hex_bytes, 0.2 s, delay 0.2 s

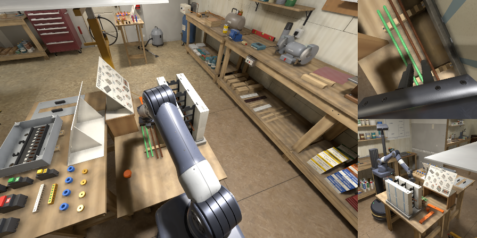R -198 757 632, -4 96 27, 99 0 14, 21. Base. Head -20 47. Camera 920, 0 73 68, 100 0 0

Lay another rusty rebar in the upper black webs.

7AB7FF92083582975BD03800800800800800
